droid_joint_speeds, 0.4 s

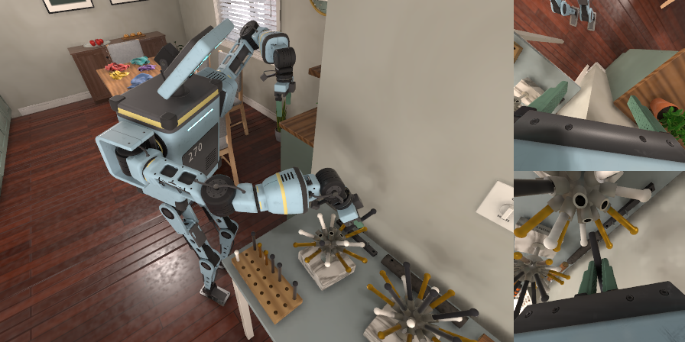R joints 92 10 -73 43 69 -62 10, 726 -100 1056, 50 22 -84, -38 93 2, 10. L joints -12 128 40 120 126 -83 48, 341 291 1216, 0 0 -100, 0 100 0, 110. Torso joints 508. Base. Camera 678 -714 1742, -34 69 -64, 92 39 -6

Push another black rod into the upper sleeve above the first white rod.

[0.01, -0.04, -0.03, -0.05, -0.04, -0.01, 0.04, 1.00, 0.00, 0.00, 0.00, 0.00, 0.00, 0.00, 0.00, 0.00, 0.000, 0.000, 0.000, 0.000]
